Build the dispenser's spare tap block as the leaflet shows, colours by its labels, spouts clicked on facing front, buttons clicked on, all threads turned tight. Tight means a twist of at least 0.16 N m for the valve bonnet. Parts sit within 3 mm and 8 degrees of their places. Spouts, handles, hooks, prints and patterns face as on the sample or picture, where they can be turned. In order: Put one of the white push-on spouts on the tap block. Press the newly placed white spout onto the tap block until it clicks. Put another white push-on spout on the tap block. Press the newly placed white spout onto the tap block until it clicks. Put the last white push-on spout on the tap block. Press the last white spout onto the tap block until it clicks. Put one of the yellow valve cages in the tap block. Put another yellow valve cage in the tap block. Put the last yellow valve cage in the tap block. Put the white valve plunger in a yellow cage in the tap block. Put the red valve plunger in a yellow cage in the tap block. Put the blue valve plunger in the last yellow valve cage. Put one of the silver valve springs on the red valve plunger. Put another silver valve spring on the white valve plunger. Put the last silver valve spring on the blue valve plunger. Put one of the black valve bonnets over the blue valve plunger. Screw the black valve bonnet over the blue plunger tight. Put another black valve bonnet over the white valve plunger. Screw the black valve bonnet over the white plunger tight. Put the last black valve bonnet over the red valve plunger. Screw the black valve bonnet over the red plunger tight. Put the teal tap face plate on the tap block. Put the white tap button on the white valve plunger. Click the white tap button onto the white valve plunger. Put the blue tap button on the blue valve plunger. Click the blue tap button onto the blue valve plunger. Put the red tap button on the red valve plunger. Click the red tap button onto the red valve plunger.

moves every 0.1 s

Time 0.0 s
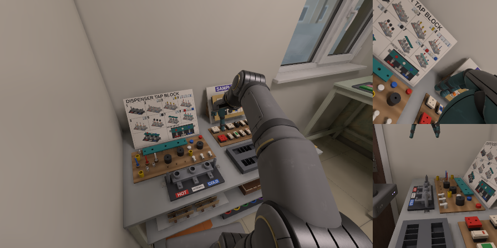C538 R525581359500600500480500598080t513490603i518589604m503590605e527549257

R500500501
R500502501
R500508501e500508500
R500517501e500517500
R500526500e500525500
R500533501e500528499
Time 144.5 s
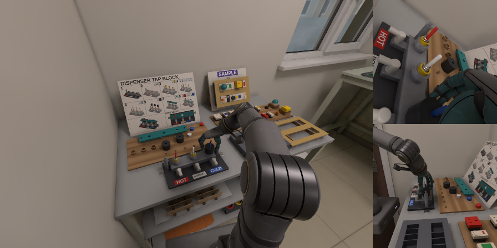C538 R520614354500600500401500516044t512511605i518568605m504568605e528550279

R501500500500493500500
hold
hold
R500500500
R500500500500501500500t500505500i500495500m500495500
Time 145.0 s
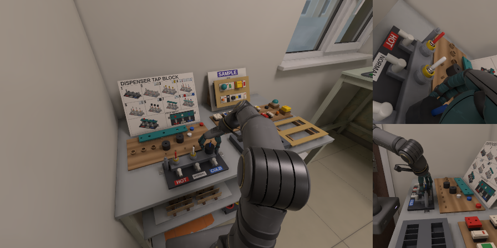C538 R520614354500600500400500509044t512511605i518567605m504568605e528551280

R500500500500503500500
R500500500500506500500t500505500i500495500m500495500
R500499500500509500500t500499500i500499500m500495500
R500499500500520500500t501504499i500497499m500498499
R500500501500539500500t502510499i499494499m500498499
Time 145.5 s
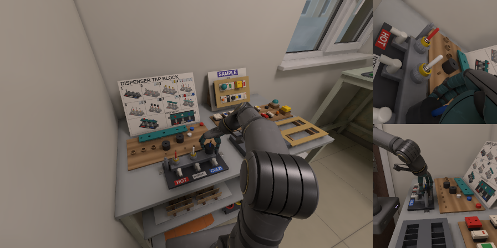C538 R520614354500600500403500524037t512513604i518563605m504563605e528550278

R500500501500556500500t502516497i499491498m500496498
R500500500500566500500t502514498
R500500500500567500500t502515498i500491499m500495499
R500499501501567500500e491502455
R500499501501566500500t502514498
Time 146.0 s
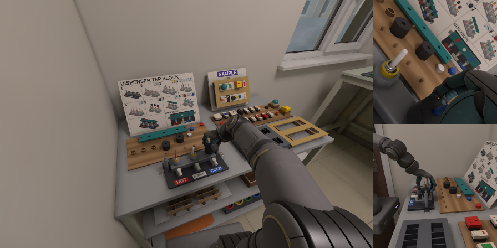C538 R520614354500600499461501592036t512515605i518564606m503564605e529549257

R499499501501565500500
R499500501501564500500
R500500502500565500500
R500500502500560500500
R501499502501543499500
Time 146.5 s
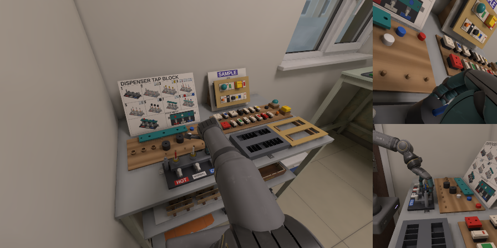C538 R519615354499600500548501588035t511515605i518563606m503564605e517550253

R501499501
Rt504513498i499490498
hold
hold
R500500501499502500500t502509499i500493499m500496499
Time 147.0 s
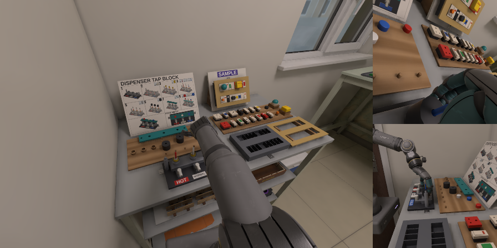C538 R520614354500600501558499582036t512515605i518563606m503563605e516550255

R500500501499500501500t500502500i500498500m500499500
R500500500499484501500t499499500i500501500m500501500
R500500500500463500500t500499500i500502500m500502500
R500500499500447500500t500498500i500502500m500502500
R500499500501441500500t500497500i500502500m500502500
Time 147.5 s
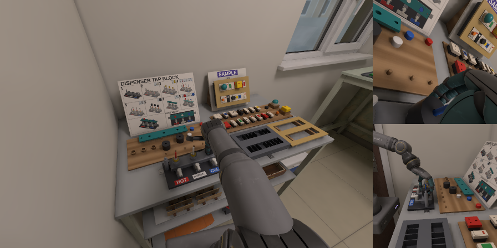C538 R519614354500600499522501598041t512513605i518566606m503566606e519550252

R501499500500439500500t500497500i500503500m500503500
R501500501501438500500
R502500501501438500500
R502500501501438500500m500500499
R502500501501438500500t501500500i500499500m500499500
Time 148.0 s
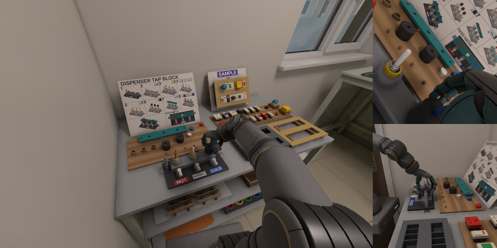C538 R519614354500600499439500579045t512510605i518569606m503568605e530549258

R501500501501438500500
R501500501501438500500
R501500501500442500500
R501500500500458500500
hold
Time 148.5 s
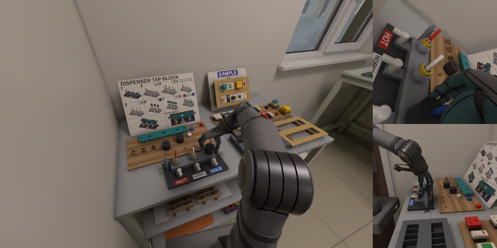C538 R520614354500600500401500512045t512510605i518568606m503568606e528550279

hold
hold
hold
R500500500500502500500t500502500i500497500m500497500
R500500500500504500500t500505500i500494500m500494500
R500500500500507500500
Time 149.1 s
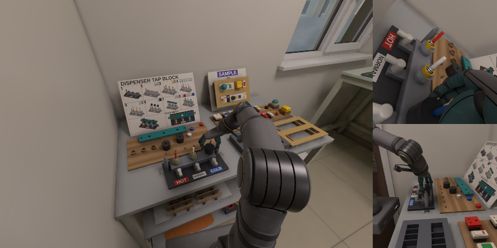C538 R520615354500600500401500512039t512512605i518564606m503564606e528551280

R500500501500512500500t500500499i500494500m500494500
R500500501500529500500t500502499i500497499m500498499
R500500501500548500500t501509499i499495499m500498499
R501499500500562500500t502515498i499493498m500497498
R500499500500567500500t501511499i499494499m500497499
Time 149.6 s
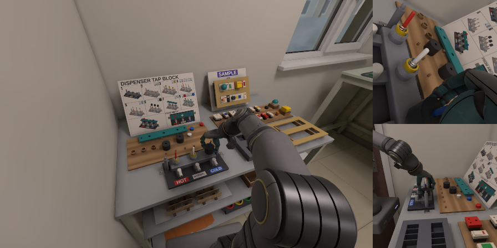C538 R520615354501600500422501563036t512514604i518562605m503563605e530549268

R500499501500567500500i499493499m500496499e497502450
R500499501501565500500t502512498i499491498m501494499
R500499501501564500500i500490498
R500499501501563500500
R500499501500564500500
